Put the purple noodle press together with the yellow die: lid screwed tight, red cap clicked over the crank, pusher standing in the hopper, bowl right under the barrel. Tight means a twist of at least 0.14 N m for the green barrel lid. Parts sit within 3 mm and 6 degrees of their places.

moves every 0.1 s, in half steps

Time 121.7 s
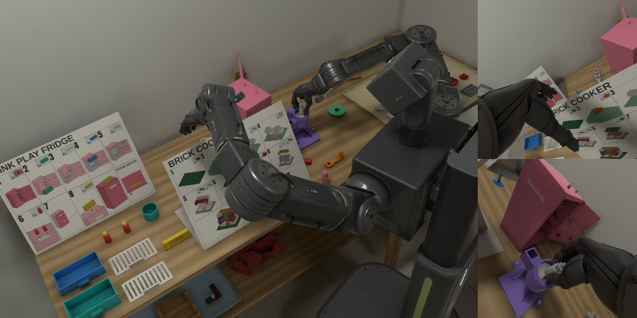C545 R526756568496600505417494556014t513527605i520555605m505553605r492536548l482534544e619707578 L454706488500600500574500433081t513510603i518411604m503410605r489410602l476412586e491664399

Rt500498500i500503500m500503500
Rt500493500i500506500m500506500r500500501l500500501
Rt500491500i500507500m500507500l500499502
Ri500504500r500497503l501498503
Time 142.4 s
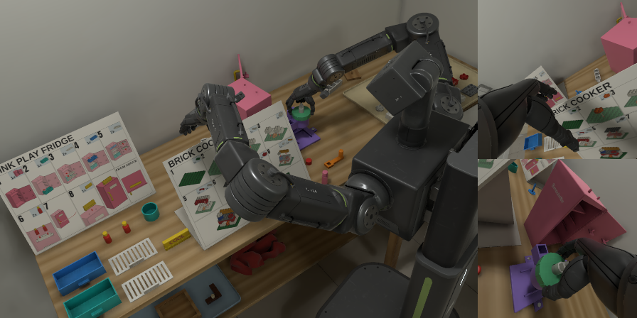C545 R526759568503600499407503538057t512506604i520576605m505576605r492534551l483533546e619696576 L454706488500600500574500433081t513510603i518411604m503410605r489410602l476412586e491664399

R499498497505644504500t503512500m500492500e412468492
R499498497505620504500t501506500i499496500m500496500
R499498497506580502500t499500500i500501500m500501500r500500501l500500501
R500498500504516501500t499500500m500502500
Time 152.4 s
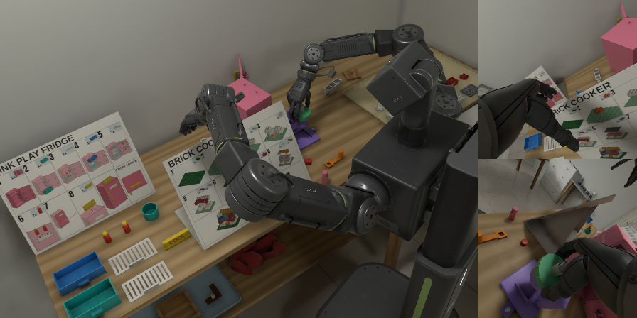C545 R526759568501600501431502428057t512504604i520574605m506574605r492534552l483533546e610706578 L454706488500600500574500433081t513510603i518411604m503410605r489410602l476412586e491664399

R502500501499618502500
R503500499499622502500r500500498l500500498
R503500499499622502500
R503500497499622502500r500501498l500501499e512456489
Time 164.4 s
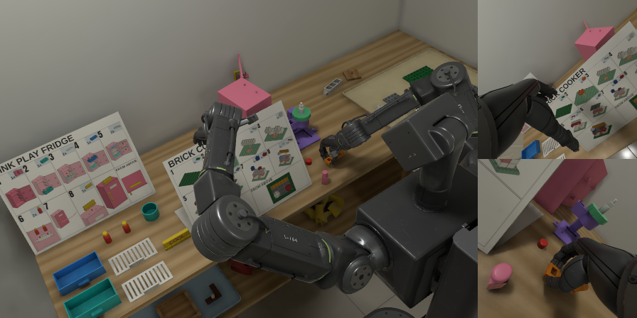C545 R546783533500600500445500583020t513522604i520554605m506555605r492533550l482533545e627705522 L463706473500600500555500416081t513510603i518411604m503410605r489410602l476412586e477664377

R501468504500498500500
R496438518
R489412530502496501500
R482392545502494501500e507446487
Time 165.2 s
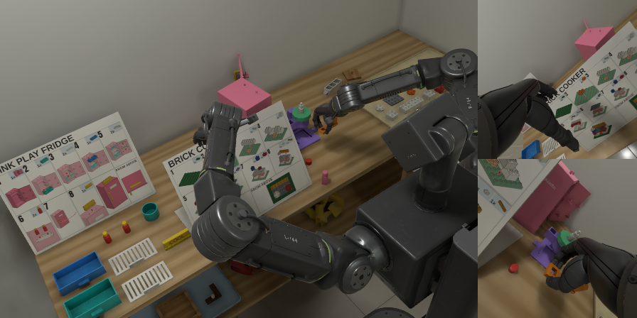C545 R541756546500600501441499581020t513522604i520554605m506555605r492533550l482533545e628692519 L463706473500600500555500416081t513510603i518411604m503410605r489410602l476412586e477664377

R458396578504502501500m499496498r500501499l500501499
R448408583504506501500
R442424588504510501500
R443460579504514499500
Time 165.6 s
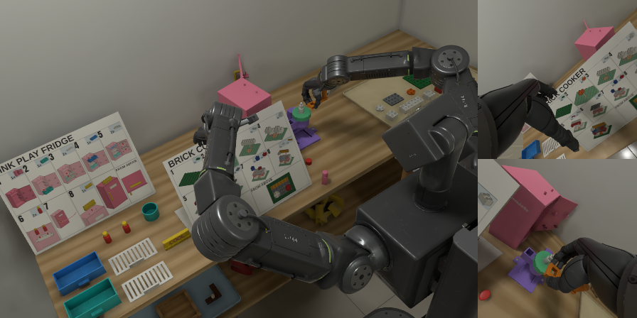C545 R532740560500600502443498582020t513522604i520554605m505555605r492534549l482534544e619689518 L463706473500600500555500416081t513510603i518411604m503410605r489410602l476412586e477664377

R448496562504516499500r500501499l500501500
R467520539e440518496
R485530518e466514499
R496524505
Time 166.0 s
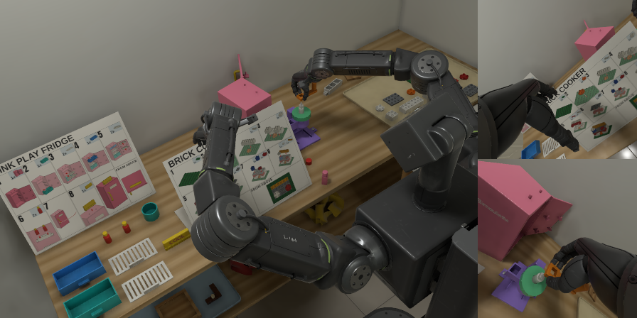C545 R525741568501600503448498586020t513522604i520554605m505555605r492535548l482535544e608691517 L463706473500600500555500416081t513510603i518411604m503410605r489410602l476412586e477664377

hold
hold
hold
R503500499
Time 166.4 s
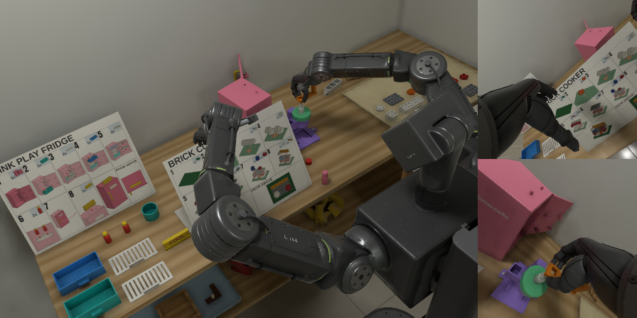C545 R525743569500600504449497586020t513522604i520554605m505555605r492535548l482535544e607692517 L463706473500600500555500416081t513510603i518411604m503410605r489410602l476412586e477664377

hold
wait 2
R503500499498502499500
R502502501496504499500
R502510501497504497500
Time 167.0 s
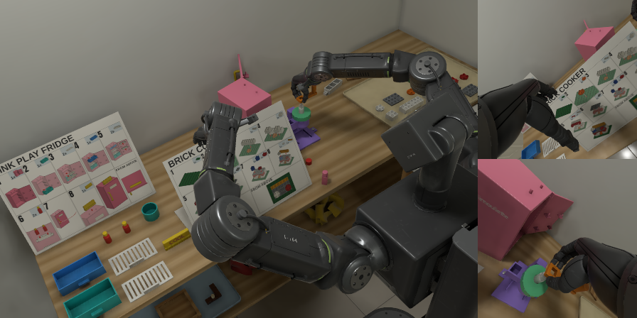C545 R525743569501600503450498586020t513522604i520554605m505555605r492535548l482535544e607692517 L463706473500600500555500416081t513510603i518411604m503410605r489410602l476412586e477664377

R502518501497502497500
R503524499
R503526499
R503522499
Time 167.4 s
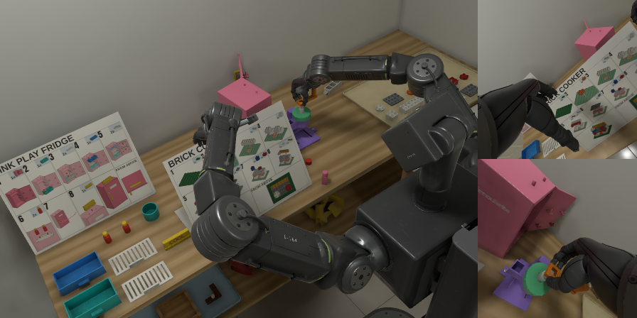C545 R525747569502600502450500587020t513522604i520554605m505555605r492535548l482535544e606694518 L463706473500600500555500416081t513510603i518411604m503410605r489410602l476412586e477664377

R503516499
hold
hold
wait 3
R503502499
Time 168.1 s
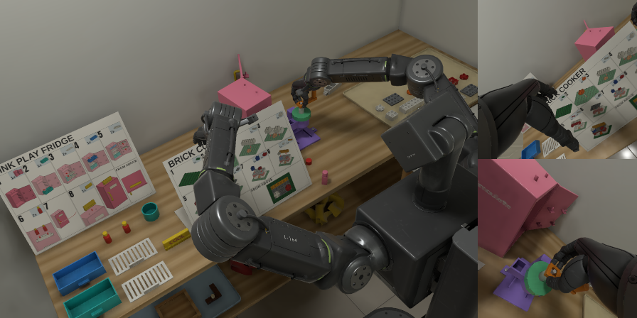C545 R526749569502600502450500587020t513522604i520554605m505555605r492535548l482535544e606695518 L463706473500600500555500416081t513510603i518411604m503410605r489410602l476412586e477664377

R503506499
R503508499
R501508498t500506499i499497499m500497499
Rt500502500i500499500m500499500
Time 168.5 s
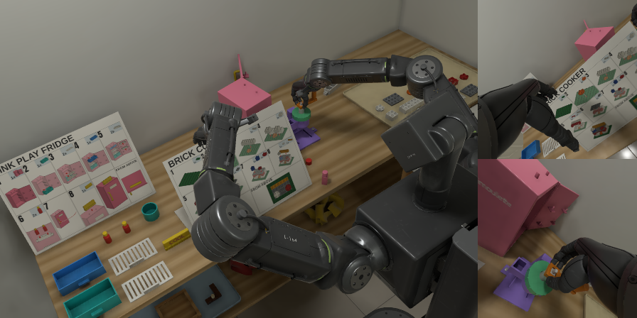C545 R526750569502600502450500587020t513522604i520554605m505555605r492535548l482535544e606695518 L463706473500600500555500416081t513510603i518411604m503410605r489410602l476412586e477664377

Rt500499500i500501500m500501500
R503500499t500499500m500502500
Rt500498500i500502500m500502500
Rt500498500i500503500m500503500
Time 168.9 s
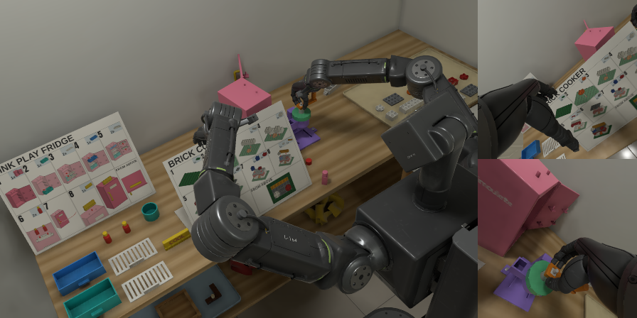C545 R525751569502600502450500587023t512520605i520555605m505556605r492535548l482535544e606695518 L463706473500600500555500416081t513510603i518411604m503410605r489410602l476412586e477664377

Rt500495500i500507500m500506500r500500501l500500501
Ri500507500m500506500r500500503l500498502
Rr500499503l500499502
Rm500502500r500498503l501498503
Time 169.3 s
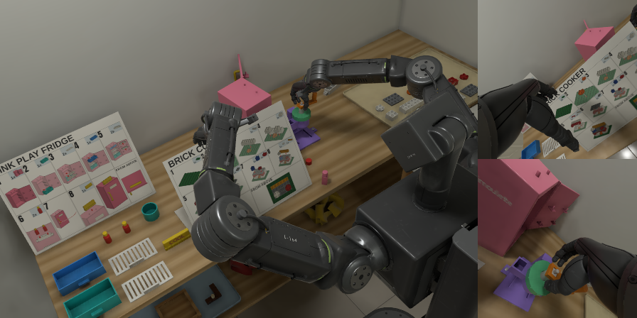C545 R525751569502600502450500587035t512515605i520563605m505563605r492535550l482533546e606696518 L463706473500600500555500416081t513510603i518411604m503410605r489410602l476412586e477664377

Rm500501500r500498503
Rl501499502
Rr500500502
Rl500500501
Rl500500501
Rr500500501
Rl500500501
Rr500501501
Rl500501501
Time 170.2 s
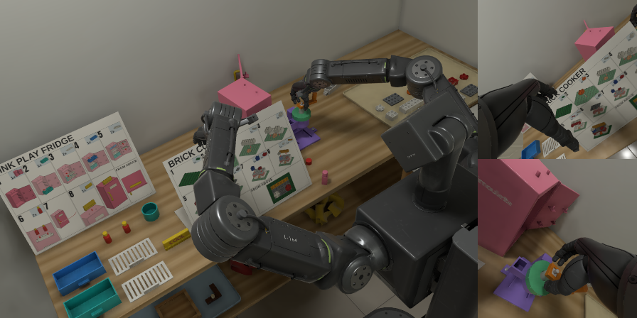C545 R525751569502600502450500587036t512515605i520564605m505564605r492534555l482532550e606696518 L463706473500600500555500416081t513510603i518411604m503410605r489410602l476412586e477664377

R503492499
R503480499
R502464488t501503500i500499500m500499500
R498446470t501508499i499496499m500497499r500500499l500500498
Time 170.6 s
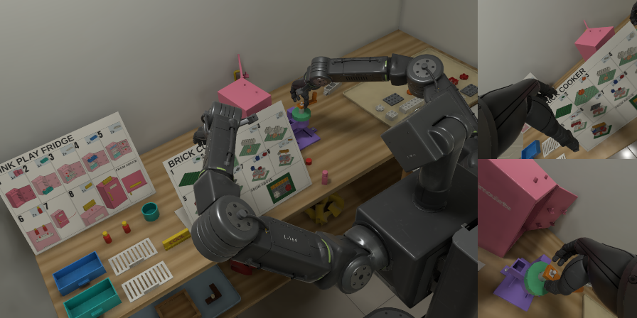C545 R525747568502600502450500587034t513516605i520563605m505563605r492534555l482533550e606695518 L463706473500600500555500416081t513510603i518411604m503410605r489410602l476412586e477664377

R499450442499498502500t500502500i500499500m500499500r499500500l500499500e514460490
R501474411499496502500t500499500
R507510394497494501500r500500501l500500501
R512544392
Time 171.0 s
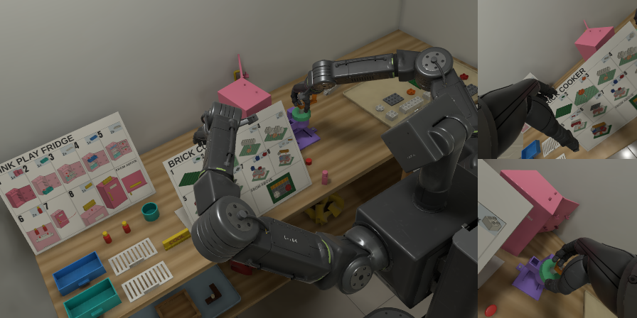C545 R525743557501600502449499586032t513517604i520562605m505563605r491534555l482532550e610688517 L463706473500600500555500416081t513510603i518411604m503410605r489410602l476412586e477664377

R517572402497496501500
R520594418498496499500e512518508
R519608434497496501500e502532511
R517618451497496501500e495542513
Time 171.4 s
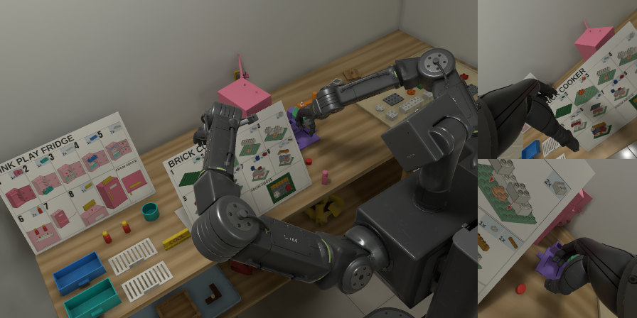C545 R528759542501600501447499585033t513517604i520562605m505563605r492534556l482533550e613690518 L463706473500600500555500416081t513510603i518411604m503410605r489410602l476412586e477664377

R514616467497496501500
R509606480498496499500
R507586487
R505562493
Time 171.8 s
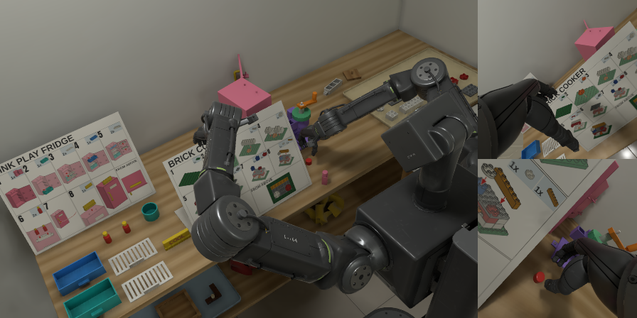C545 R529775538501600500445500584033t513517604i520562605m505563605r492534556l482533550e611699520 L463706473500600500555500416081t513510603i518411604m503410605r489410602l476412586e477664377

R503538497
R503520499
hold
hold
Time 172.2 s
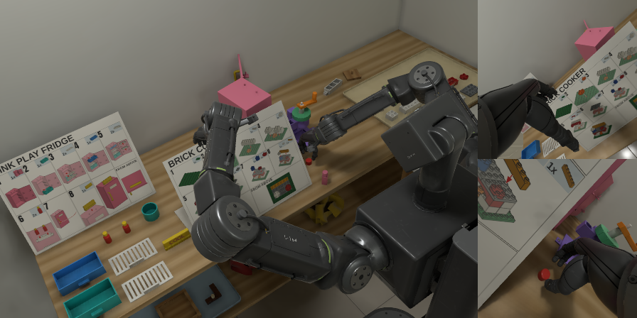C545 R529780538501600500445500584033t513517604i520562605m505563605r492534556l482533550e610702520 L463706473500600500555500416081t513510603i518411604m503410605r489410602l476412586e477664377

hold
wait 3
R501512498499500502500
R501526498
R501536498e491518501
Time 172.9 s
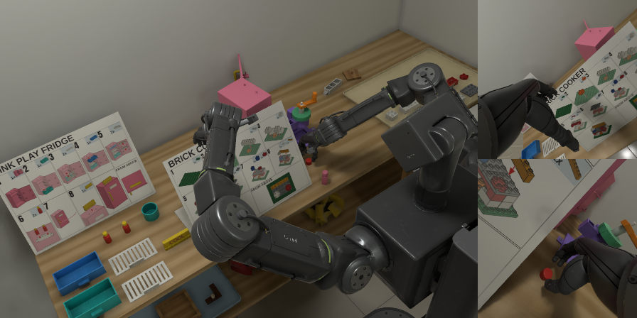C545 R529783538500600500445500583033t513517604i520562605m505563605r492534556l482533550e610703521 L463706473500600500555500416081t513510603i518411604m503410605r489410602l476412586e477664377

R500536500
R502526501
hold
hold
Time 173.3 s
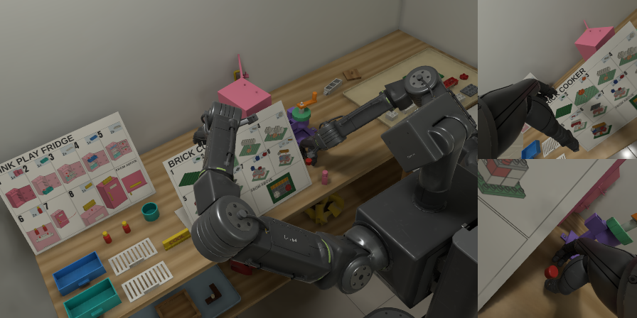C545 R529787538500600500445500583033t513517604i520562605m505563605r492534556l482533550e609706521 L463706473500600500555500416081t513510603i518411604m503410605r489410602l476412586e477664377

Rt500503500i500497500m500498500
Rt500505500i500495500m500495500
Ri500495500
Rt500504500i500495500m500495500
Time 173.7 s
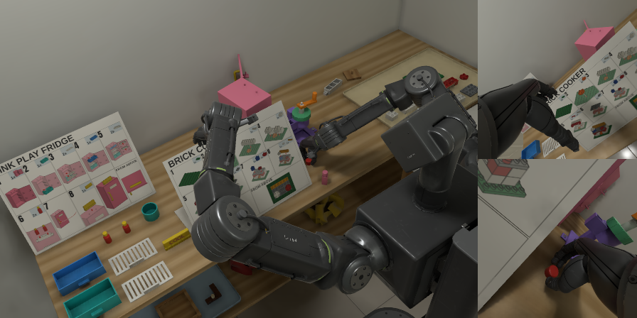C545 R529787538500600500445500583025t513521604i520558605m505559605r492534556l482533550e609706521 L463706473500600500555500416081t513510603i518411604m503410605r489410602l476412586e477664377

Rt500504500i500495500m500495500
Rt500504500i500495500m500495500
Rt500504500i500495500m500495500
Rt500499500i500499500m500495500
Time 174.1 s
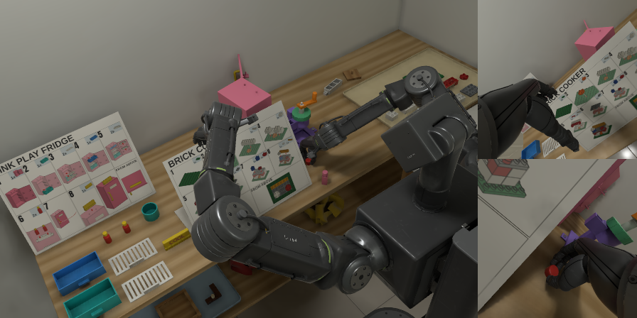C545 R529787538500600500445500583017t513523605i521553606m505553605r492534556l482533550e609706521 L463706473500600500555500416081t513510603i518411604m503410605r489410602l476412586e477664377

Rt500504499i499497499m500499499
Rt501512497i499495498m500497498r500500498l500500498
Rt502518494i499492497m500495497l501500498
Rr500500497
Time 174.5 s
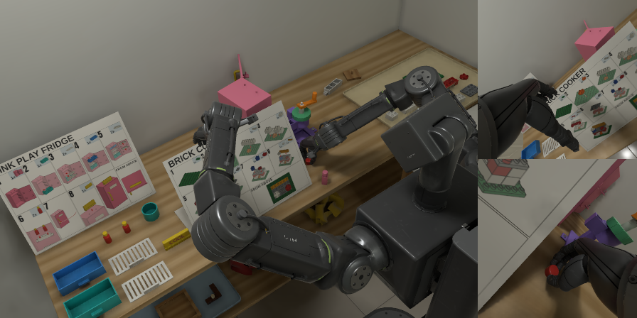C545 R529787538500600500445500583015t513525604i521553605m505553605r492534554l482533549e609706521 L463706473500600500555500416081t513510603i518411604m503410605r489410602l476412586e477664377

R501498498i498491497m500493497l501500498
R501488498t501515495r500500498
R503480499i498490497r500500498l500500498
R503472499t501516495r500500498l500500498
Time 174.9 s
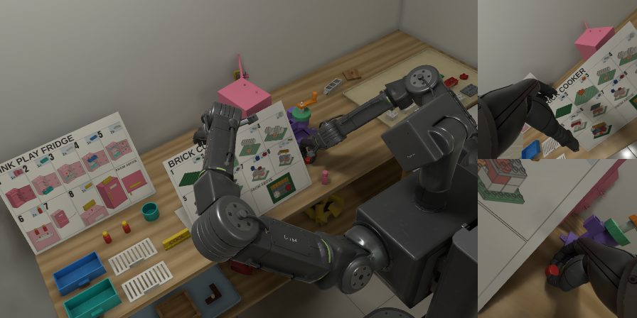C545 R529785538500600500445500583015t513525604i520553605m506552605r492534551l483533546e609705521 L463706473500600500555500416081t513510603i518411604m503410605r489410602l476412586e477664377

R503470499m499492497r500500498
Rr500500498l500501498
R503488499t502517495i498490497r500500498
hold
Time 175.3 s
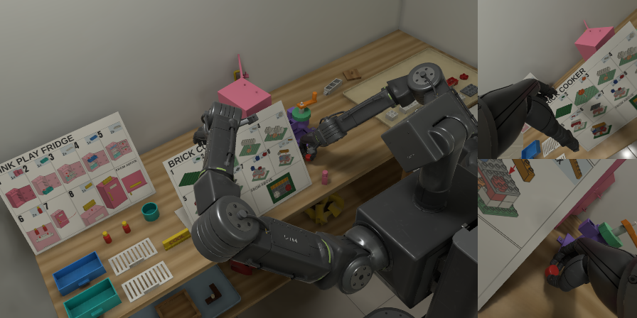C545 R529782538500600500445500584014t512525604i520553605m505552605r492534549l482534544e610703521 L463706473500600500555500416081t513510603i518411604m503410605r489410602l476412586e477664377

hold
Rt502517494r499501499l500501499
hold
R503492499
R502480501
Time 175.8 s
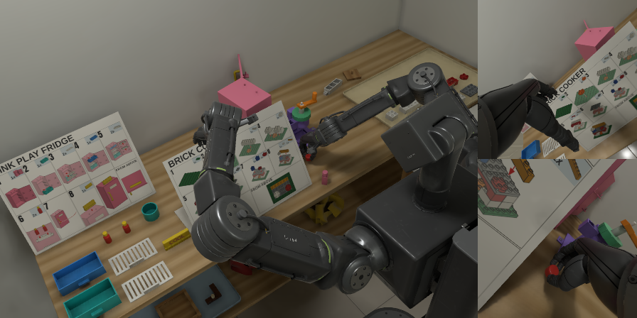C545 R529782538500600500445500584014t512526604i520553606m505552605r491535548l482535543e610703521 L463706473500600500555500416081t513510603i518411604m503410605r489410602l476412586e477664377

R502456505r500501499
R502426511499498502500e513460494
R502402520499494502500e522446491
R502384530497492501500
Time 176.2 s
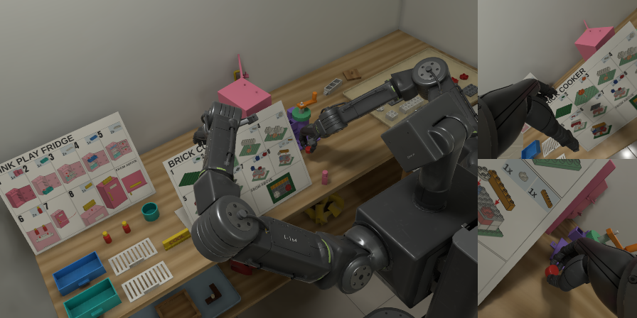C545 R529772540500600500444500583014t512526604i520553606m505552605r491535547l482535543e613697520 L463706473500600500555500416081t513510603i518411604m503410605r489410602l476412586e477664377

R501378540497492501500
R502378549497492501500
R498380559499492502500
R498384567e501472490
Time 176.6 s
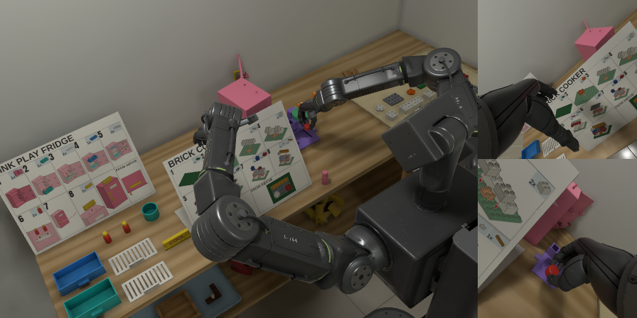C545 R529752548499600499440501580014t512526604i520553606m505552605r491535547l482535543e617690518 L463706473500600500555500416081t513510603i518411604m503410605r489410602l476412586e477664377

R494394576e484478490
R491406586499502502500
R490434588499508502500
R489474579499512502500
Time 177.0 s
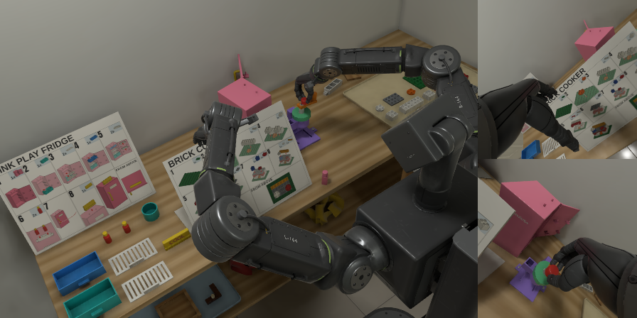C545 R527736561498600498440501580014t512526604i520553606m505552605r491535547l482535543e613688517 L463706473500600500555500416081t513510603i518411604m503410605r489410602l476412586e477664377

R492510559500512500500
R495528532502508501500
R498528512
hold
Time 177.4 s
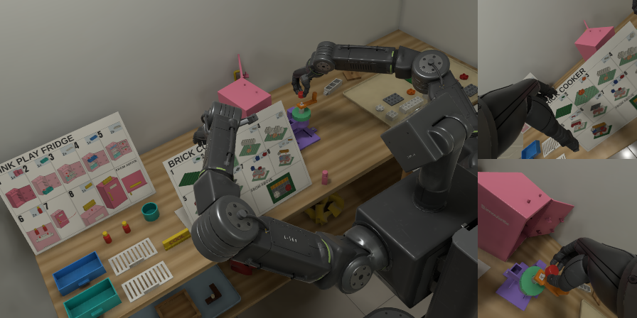C545 R526739569498600497445501583014t512526604i520553606m505552605r491535547l482535543e609691517 L463706473500600500555500416081t513510603i518411604m503410605r489410602l476412586e477664377

hold
hold
hold
hold
hold
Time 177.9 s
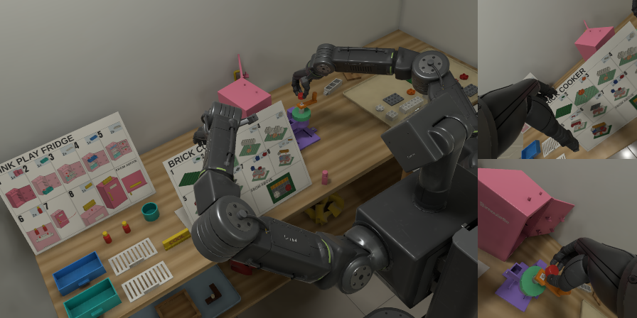C545 R526740569498600498445501583014t512526604i520553606m505552605r491535547l482535543e609692517 L463706473500600500555500416081t513510603i518411604m503410605r489410602l476412586e477664377

hold
R504502499501500503500
R504506499
R504516499501500503500
R503522499
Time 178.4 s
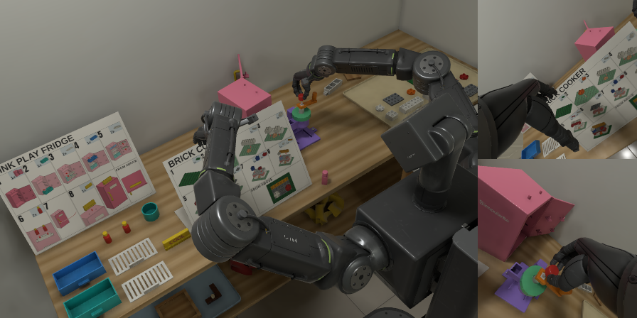C545 R526741569497600499445499583014t512526604i520553606m505552605r491535547l482535543e609692518 L463706473500600500555500416081t513510603i518411604m503410605r489410602l476412586e477664377

R503524499
R503520499
R503516499
R503512499e496500499
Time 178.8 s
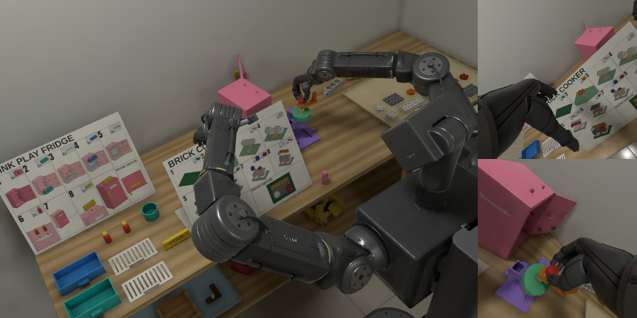C545 R526745569497600499445499583014t512526604i520553606m505552605r491535547l482535543e610694518 L463706473500600500555500416081t513510603i518411604m503410605r489410602l476412586e477664377

hold
Ri498489496r500501499
hold
hold
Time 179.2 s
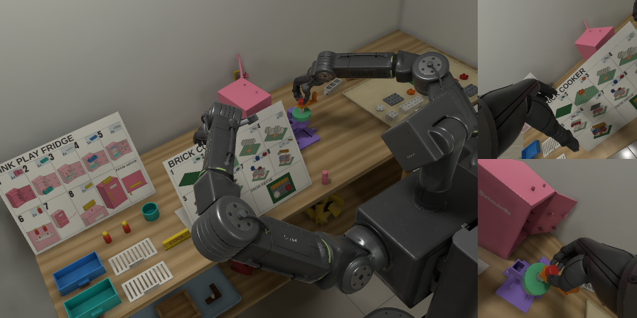C545 R526746569497600499445499583014t512525604i520553605m505552605r491536547l482535543e609693518 L463706473500600500555500416081t513510603i518411604m503410605r489410602l476412586e477664377

hold
hold
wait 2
R503504499
R503510499
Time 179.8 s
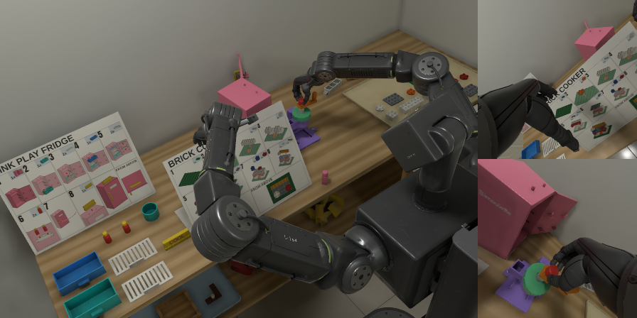C545 R526746569497600499445499583014t512525604i520552605m505552605r492536547l482535543e609693518 L463706473500600500555500416081t513510603i518411604m503410605r489410602l476412586e477664377

R503514499
R503516499
R503518499
R503520499
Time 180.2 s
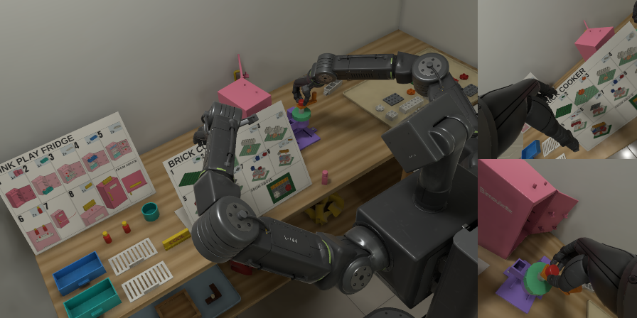C545 R526747569496600499445499583014t512525604i520552605m505551604r492536547l482535543e609694518 L463706472500600500555500416081t513510603i518411604m503410605r489410602l476412586e477664377

hold
hold
R504506501
R504496499t503517495m500495498
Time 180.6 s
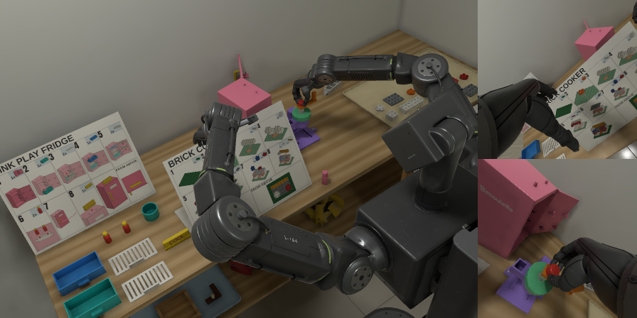C545 R526748569496600499445499583013t512525604i520552605m505551604r492536547l482535543e609694519 L463706473500600500555500416081t513510603i518411604m503410605r489410602l476412586e477664377

R504488499
R503484499
R503484499t502515496i498491497m500496499
hold
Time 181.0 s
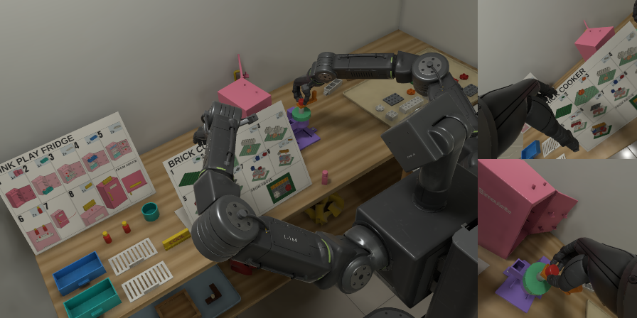C545 R526746569497600499445499583015t513525604i520553605m505552605r492536547l482535543e610694518 L463706473500600500555500416081t513510603i518411604m503410605r489410602l476412586e477664377

hold
Rt502516495i498490497m500494498
Rt502518494i498489496m500493497
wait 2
R499496496
R496500492
R496502492
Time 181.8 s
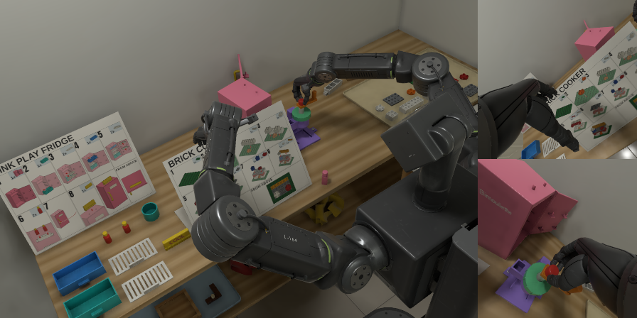C545 R526746569497600499445499583014t512525605i520553605m505551605r492536547l482535543e609694518 L463706473500600500555500416081t513510603i518411604m503410605r489410602l476412586e477664377

R498506495t502514496i499492498m500496498
R501506496t501505499i500497499m500499499
Rt500499500i500501500m500501500
R503502499t500499500m500501500
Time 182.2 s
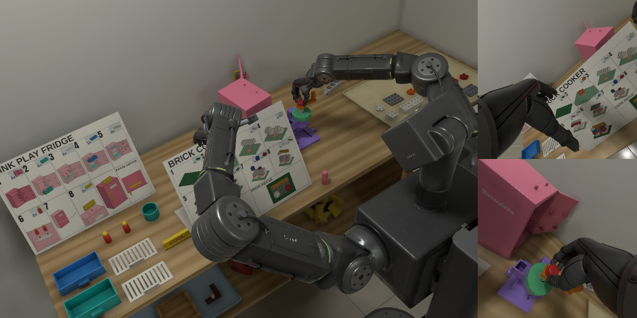C545 R526747568497600499445499583016t513524605i521553606m504552605r492536547l482535543e609694518 L463706473500600500555500416081t513510603i518411604m503410605r489410602l476412586e477664377

Rt500498500i499502500m500502500
Rt500498500i499502500m500502500
Rt500494500i500506500m500506500r500499501l500500501
Ri500506500m500507500l500499503
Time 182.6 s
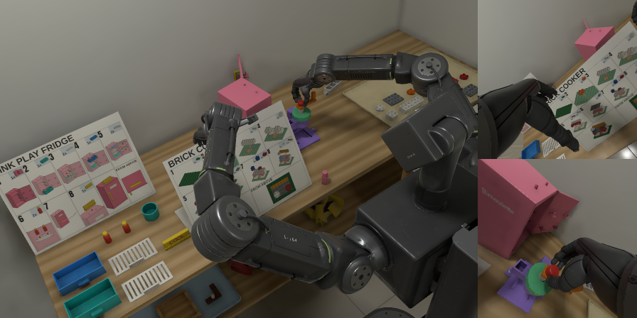C545 R526747568497600499445499583023t512521605i520557606m504556605r492536547l482535543e609694518 L463706473500600500555500416081t513510603i518411604m503410605r489410602l476412586e477664377

Rr500498505
Rm501503500r500499504l501499504
hold
Rr500500502l500499503
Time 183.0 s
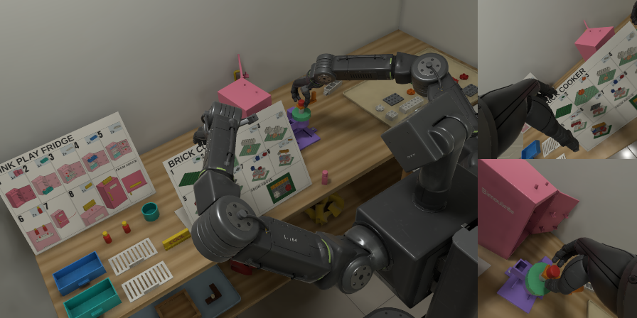C545 R526747568497600499445499583032t512517605i520561606m505561605r492534552l482533548e609694518 L463706473500600500555500416081t513510603i518411604m503410605r489410602l476412586e477664377

Rl500499502
Rr500500502
hold
Rr500500502
Rl500500501
R503492499
R503478499r500500501
R506460489500494500500
